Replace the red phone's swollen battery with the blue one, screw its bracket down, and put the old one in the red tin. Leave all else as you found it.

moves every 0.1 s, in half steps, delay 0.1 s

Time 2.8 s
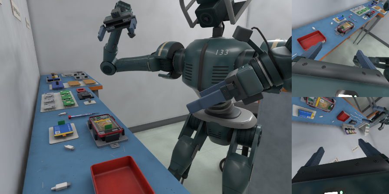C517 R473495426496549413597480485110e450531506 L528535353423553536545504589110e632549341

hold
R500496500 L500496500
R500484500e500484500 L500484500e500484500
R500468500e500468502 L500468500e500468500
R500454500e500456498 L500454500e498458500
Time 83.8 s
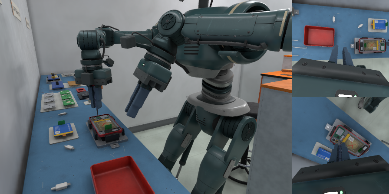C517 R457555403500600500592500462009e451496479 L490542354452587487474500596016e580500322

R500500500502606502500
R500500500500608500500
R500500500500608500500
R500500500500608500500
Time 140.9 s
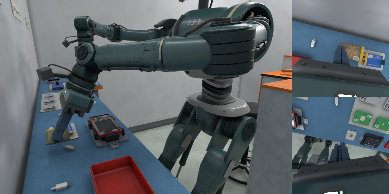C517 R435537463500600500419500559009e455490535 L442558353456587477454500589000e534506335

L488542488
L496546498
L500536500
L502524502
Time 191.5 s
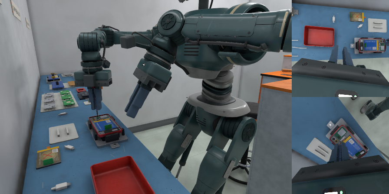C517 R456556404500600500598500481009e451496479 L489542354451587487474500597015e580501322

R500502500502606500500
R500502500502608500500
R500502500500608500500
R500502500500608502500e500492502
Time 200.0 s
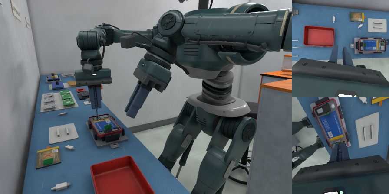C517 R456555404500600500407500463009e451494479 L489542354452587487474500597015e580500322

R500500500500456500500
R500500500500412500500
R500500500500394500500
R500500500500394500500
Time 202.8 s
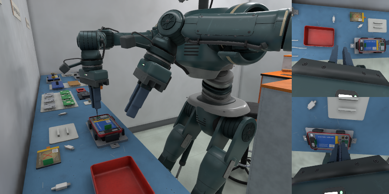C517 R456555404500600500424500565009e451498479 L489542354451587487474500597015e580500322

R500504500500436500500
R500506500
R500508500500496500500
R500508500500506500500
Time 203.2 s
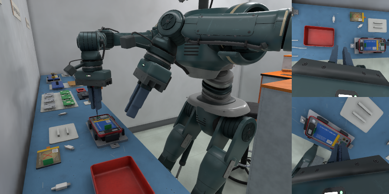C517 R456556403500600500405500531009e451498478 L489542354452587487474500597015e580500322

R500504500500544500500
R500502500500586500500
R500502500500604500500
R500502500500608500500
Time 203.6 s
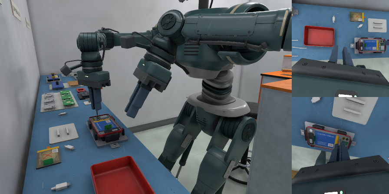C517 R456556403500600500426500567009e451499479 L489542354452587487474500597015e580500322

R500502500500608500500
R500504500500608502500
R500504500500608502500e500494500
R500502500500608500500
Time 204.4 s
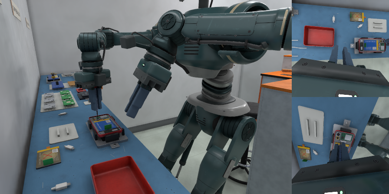C517 R456556404500600500569500573009e451498479 L490542354451587487474499597015e580500322

R500502500500606500500
R500502500502606500500
R500502500502608500500
R500502500500608502500
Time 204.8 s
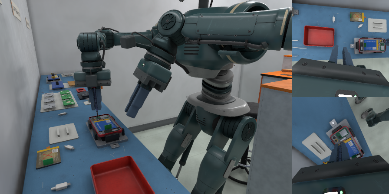C517 R456556403500600500600500502009e451498479 L490542354452587487474500597015e580500322

R500502500500608502500e500492500 Le498500500
R500502500500608500500
R500502500502606500500
R500502500502606500500
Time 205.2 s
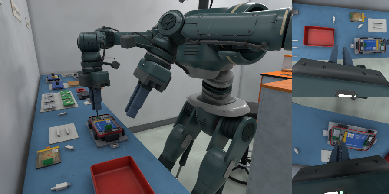C517 R456556403500600500571500429009e451497479 L489542354451586487474500597015e580500322

R500502500500608500500
R500502500500608500500
R500502500500606500500
R500502500502606500500
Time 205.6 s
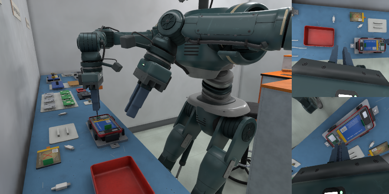C517 R456556403500600500499500400009e451497479 L489542354451586487474500597015e580500322

R500502500502608500500
R500502500500608500500
R500502500500606502500
R500502500502600500500
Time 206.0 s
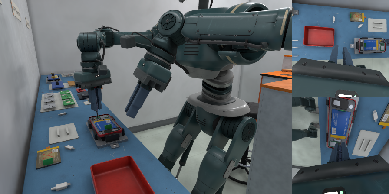C517 R456556403500600499428500431009e451497479 L489542354451587487474500597015e580500322

R500498500502564500500
R500492500
hold
R500494498
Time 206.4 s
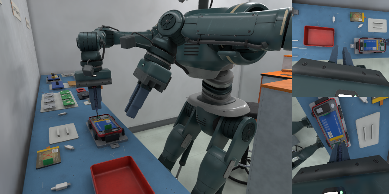C517 R456555403500600500407500463009e451496478 L489542354452587487474500597015e580500322

hold
R500498500
hold
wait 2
R500500500498456500500
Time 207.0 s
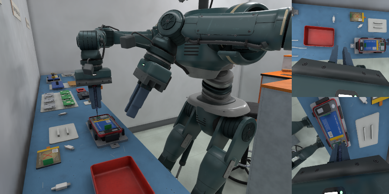C517 R456555403500600500407500463009e451496478 L489542354452587487474500597015e580500322

R500500500498412500500
R500500500500394500500
R500500500500394500500
R500500500500394498500
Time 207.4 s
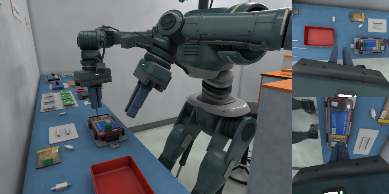C517 R456555403500600500438500422009e451496479 L489542354452587487474500597015e580500322

R500500502500394498500
R500500500500392500500
R500500500498392500500
R502500500498392500500
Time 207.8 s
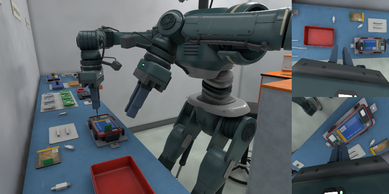C517 R456555404500600500512500401009e451497479 L489542354452587487474500597015e580500322

R500500500500394500500
R500500500500394500500
R500500500500392498500
R500500502500392500500
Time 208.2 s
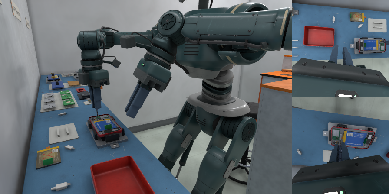C517 R457555403500600500579500439009e451497479 L489542354452587487474500597015e580500322

R500500500500392500500
R500500500500394500500
R500500500500394498500
R500500500498392498500
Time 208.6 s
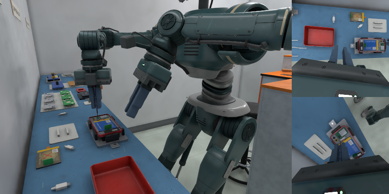C517 R457555404500600500599500515009e451498479 L489542354452587487474500597015e580500322

R498500500498392498500
R498500500500394500500
R500500500500394500500
R502500500500392500500
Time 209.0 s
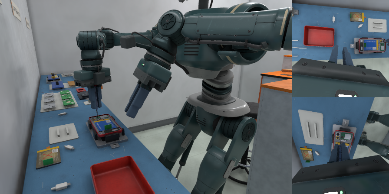C517 R456555404500600500559500581009e451498479 L489542354452587487474500597015e580500322

R500500500500392500500
R500500500500392498500
R500500498500394498500
R500500500500394500500
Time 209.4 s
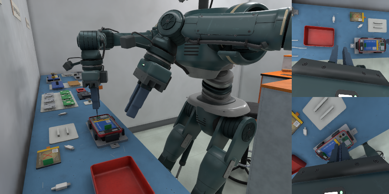C517 R456555404500600500482500598009e451499479 L489542354452587487474500597015e580500322

R500500500498392500500
R500500500500392498500
R500500500500400500500
R500504500500438500500
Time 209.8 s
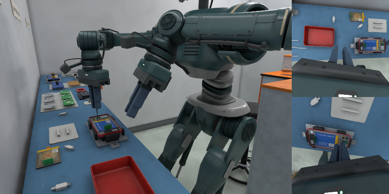C517 R456555404500600500417500556009e451499479 L489542354452587487474500597015e580500322

R500506500500478500500
R500508500
R500508500500508500500
R500504500500546500500e498494500
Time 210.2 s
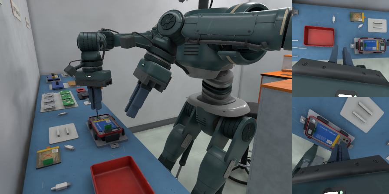C517 R456556404500600500405500532009e451500479 L489542354452587487474500597015e580500322

R500504500500586500500
R500504500500606500500
R500504500500610500500
R500504500500610500500
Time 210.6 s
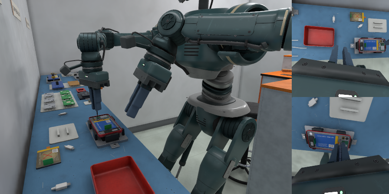C517 R456556404500600500433500575009e451499479 L490542354451587487474500597015e580500322

R500504500500610500500
R500504500502610500500
R500504500502612500500
R500504500500612502500
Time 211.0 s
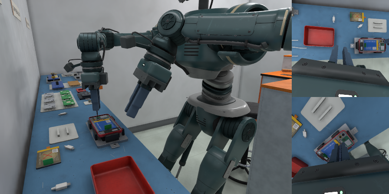C517 R456556403500600500518500598009e451499478 L490542354451587487474500597015e580500322

R500504500500610502500
R500504500500610500500
R500504500500612500500
R500504502500612500500
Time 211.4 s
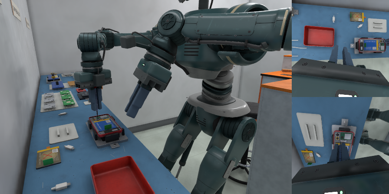C517 R456556403500600500578500563009e451499479 L490542354451587487474500597015e580500322

R500504502500610500500
R500504500502610500500
R500504500502610500500
R500504500502612500500
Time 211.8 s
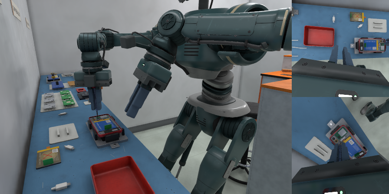C517 R456556403500600500599500486009e451499479 L490542354451587487474500597015e580500322

R500504502500604500500e498496500
R500504502500566500500
hold
R500504500502506500500
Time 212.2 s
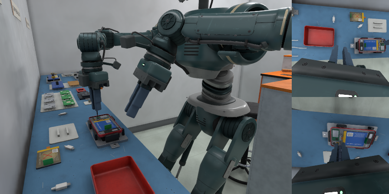C517 R456556403500600499568499427009e451498479 L489542354451586487474500597015e580500322

hold
hold
R500504502500500500500
hold
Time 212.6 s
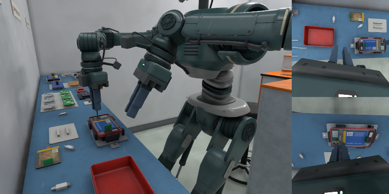C517 R456556403500600500567500425009e451498478 L490542354451587487474500597015e580500322

hold
hold
R500496500
R500490500500494500500
R502488500500458500500
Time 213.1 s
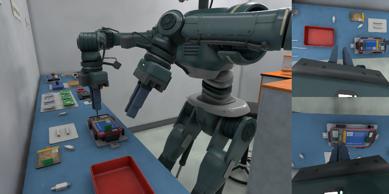C517 R456556403500600500567500426009e451498479 L489542354452587487474500597015e580500322

R504492504500422500500
R504496504500404500500
R504498502500400500500
R504500502500400498500
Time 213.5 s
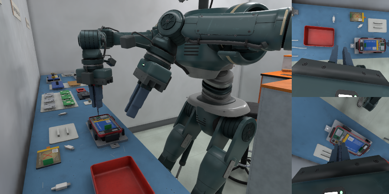C517 R457554404500600500597500474009e451497479 L489542354452587487474500597015e580500322

R504500502500400498500
R504500502498400500500
R504500502498400500500
R504500502500400500500
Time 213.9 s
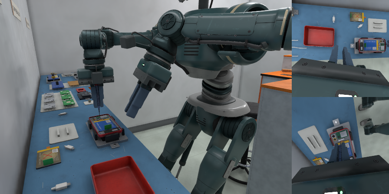C517 R458554404500600500589500547009e451498479 L489542354451587487474500597015e580500322

R506500502500400498500
R506500502500400498500
R504500504500400500500
R504500504500400500500
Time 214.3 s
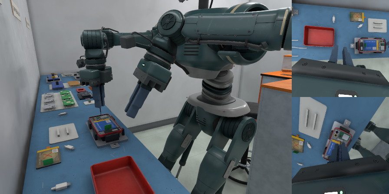C517 R459554405500600500525500597009e451498480 L489542354452587487474500597015e580500322

R504500502500400500500
R504500502500400500500
R506502502500400498500
R506502502500400498500
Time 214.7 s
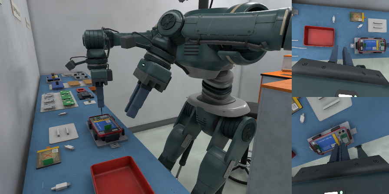C517 R460554405500600500461500592009e451498480 L489542354452587487474500597015e580500322

R504502502500400500500
R504500502500400500500
R504500502500408500500
R502500502500442500500
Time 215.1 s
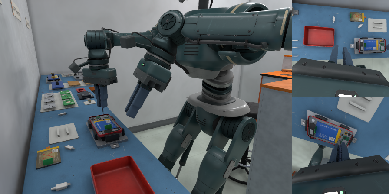C517 R461555406500600500409500541009e451499480 L489542354452587487474500597015e580500322

R500500502500478500500
R500500500
hold
hold
hold
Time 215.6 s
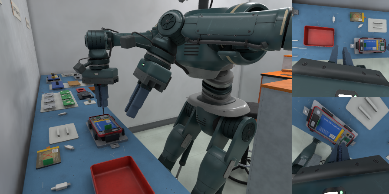C517 R461555406500600500403500525009e451499481 L489542354452587487474500597015e580500322

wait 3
R500504500
R500508500
R500508500
R500506500500508500500
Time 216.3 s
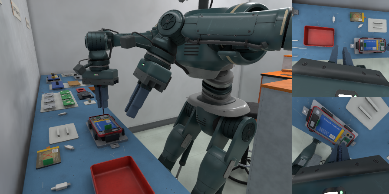C517 R461556406500600500403500525009e451499480 L489542354452587487474500597015e580500322

R500504500500544500500
R500502500500584500500
R500502500500604500500
R500502500500606500500e498492502
